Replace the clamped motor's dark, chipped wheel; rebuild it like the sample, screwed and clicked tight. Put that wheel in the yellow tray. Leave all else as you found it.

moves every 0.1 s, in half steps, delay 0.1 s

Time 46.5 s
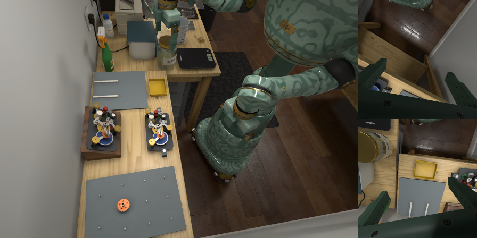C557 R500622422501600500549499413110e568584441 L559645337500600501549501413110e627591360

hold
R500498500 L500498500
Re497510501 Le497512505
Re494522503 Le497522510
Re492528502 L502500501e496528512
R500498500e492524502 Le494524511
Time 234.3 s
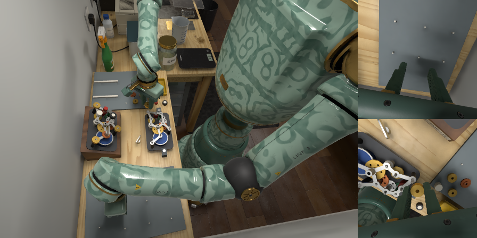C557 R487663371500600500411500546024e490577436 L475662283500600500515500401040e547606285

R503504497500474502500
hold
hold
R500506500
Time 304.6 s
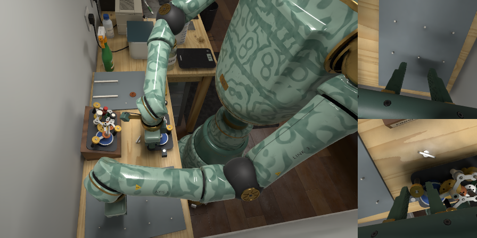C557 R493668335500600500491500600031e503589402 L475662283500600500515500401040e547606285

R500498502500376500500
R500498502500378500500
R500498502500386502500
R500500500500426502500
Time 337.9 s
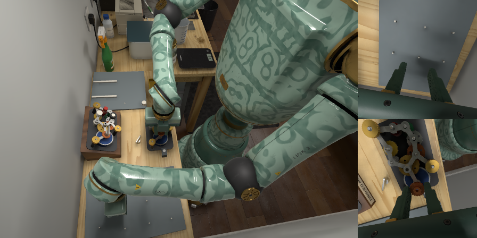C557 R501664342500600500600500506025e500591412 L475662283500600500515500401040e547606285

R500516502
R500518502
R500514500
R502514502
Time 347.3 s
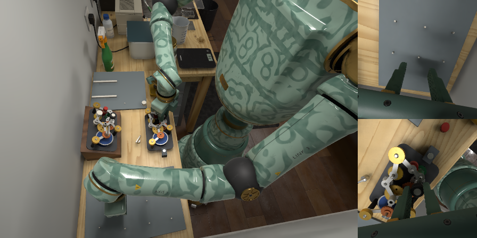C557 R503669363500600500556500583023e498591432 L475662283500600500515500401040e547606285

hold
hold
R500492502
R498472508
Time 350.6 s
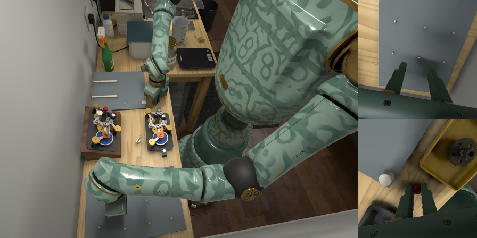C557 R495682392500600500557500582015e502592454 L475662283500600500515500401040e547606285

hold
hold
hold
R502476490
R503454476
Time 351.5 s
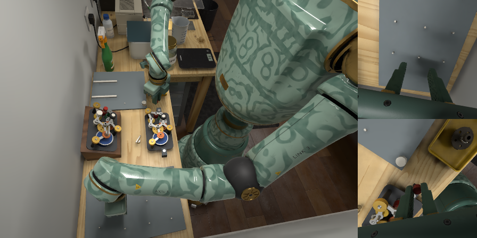C557 R495670383500600500557500582015e498588450 L475662283500600500515500401040e547606285

R504478435
R504500454
R503508476498500500500
R502502492
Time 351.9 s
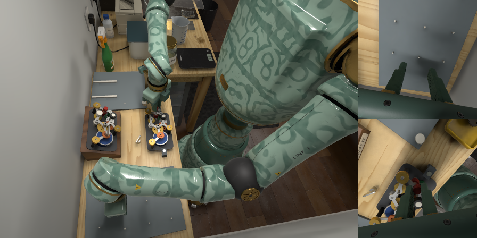C557 R496665370500600501557499583015e495587438 L475662283500600500515500401040e547606285

hold
hold
R500506500
R500512498
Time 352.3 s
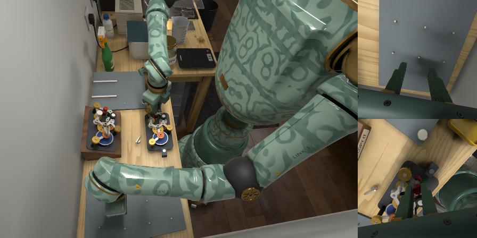C557 R496665369500600500557500582015e495588438 L475662283500600500515500401040e547606285

R500516498
R500514500
R500514500
R500512500
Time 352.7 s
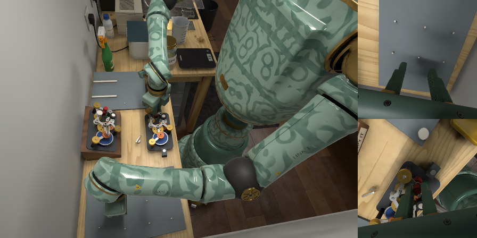C557 R496668368500600500556500583015e496589437 L475662283500600500515500401040e547606285

R502514500
R502518500
R502522500
R502526500
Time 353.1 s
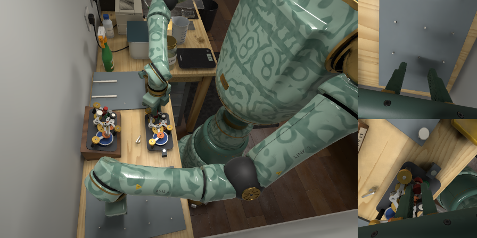C557 R495668368500600500557500582015e497589436 L475662283500600500515500401040e547606285

hold
hold
hold
R500512500
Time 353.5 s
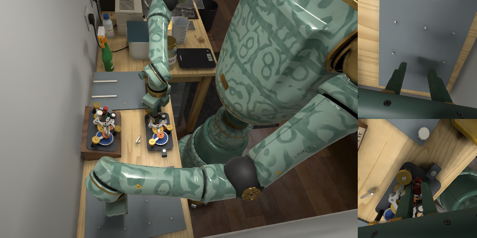C557 R496669368500600500556500583015e497590436 L475662283500600500515500401040e547606285

R500506500
R500502500
R500496500
hold
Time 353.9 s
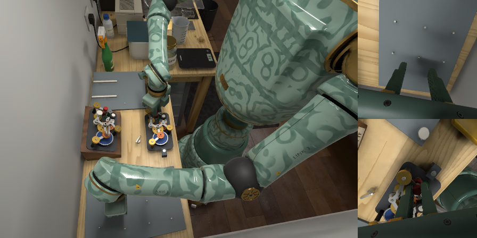C557 R496669368500600500556500583015e497590436 L475662283500600500515500401040e547606285

hold
R500494500500500500510
hold
hold
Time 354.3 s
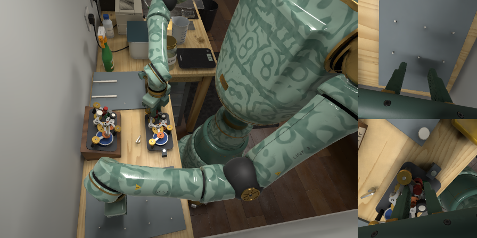C557 R495669368500600500556500583025e497590436 L475662283500600500515500401040e547606285

hold
R502496502
R499474506
R490456516500500500504
R473468541
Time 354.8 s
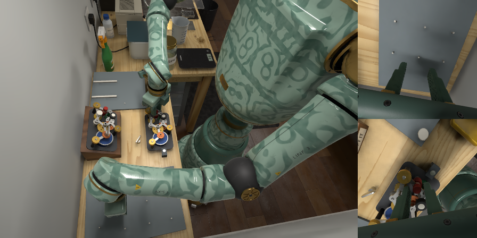C557 R495666369500600500556500583025e496588437 L475662283500600500515500401040e547606285

R456496564
R450532573
R455554568
R466558552
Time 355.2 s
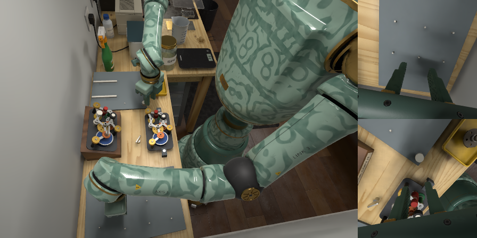C557 R489663378500600500556500583029e496585447 L475662283500600500515500401040e547606285

R478548534
R490528516
hold
R500500500
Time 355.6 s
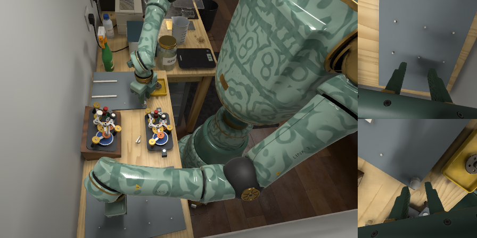C557 R482675388501600500557500583029e499588451 L475662283500600500515500401040e547606285

hold
hold
R499502496502500502500
R495506493
R497520495
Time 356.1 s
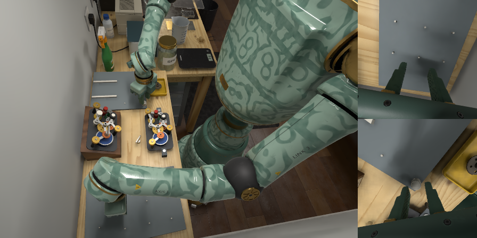C557 R482675387500600500556500583029e499589451 L475662283500600500515500401040e547606285

R498530500
R502526500
R502512500
R500504500
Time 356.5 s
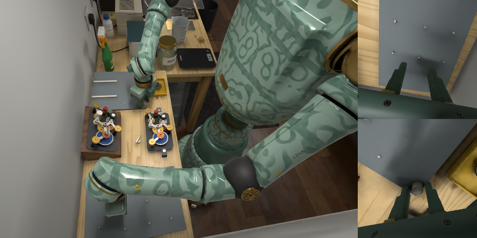C557 R482680387500600500556500583029e500591448 L475662283500600500515500401040e547606285

hold
hold
R502500500500500500480
hold
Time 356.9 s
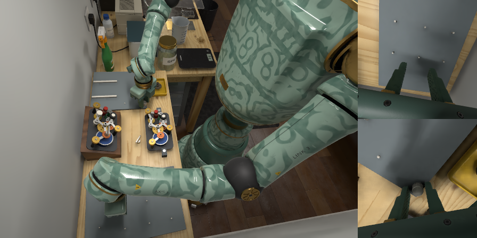C557 R482681387499600500556500583029e500591448 L475662283500600500515500401040e547606285

hold
hold
R500498500
R500490500
R500484500
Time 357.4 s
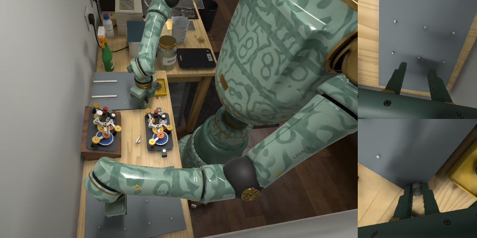C557 R482681387499600500556500583019e500591448 L475662283500600500515500401040e547606285

hold
R502496500
hold
hold
R501476496500512500500
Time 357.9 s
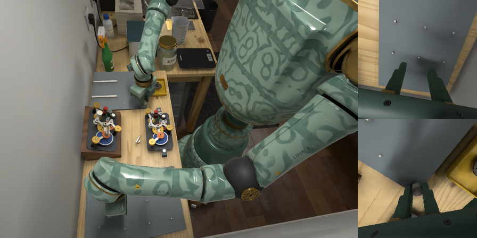C557 R482679387499600500556500583019e499591449 L475662283500600500515500401040e547606285

R504450491498524500500
R509434475498528500500
R517432459500528498500
R523440440500530498500
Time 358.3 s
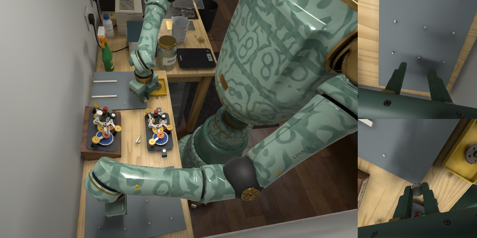C557 R483670385499600500567501574019e498587450 L475662283500600500515500401040e547606285

R528454428500530498500
R531474421500528500500
R531492421500528500500
R524512438500528500500
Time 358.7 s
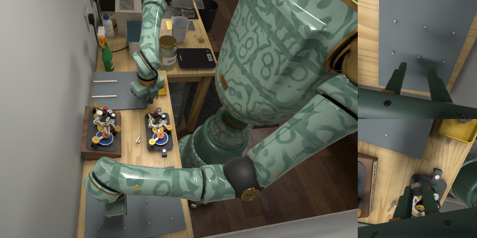C557 R488661371500600500581500559019e494585439 L475662283500600500515500401040e547606285

R517524459498526500500
R509518479498518500500
hold
hold
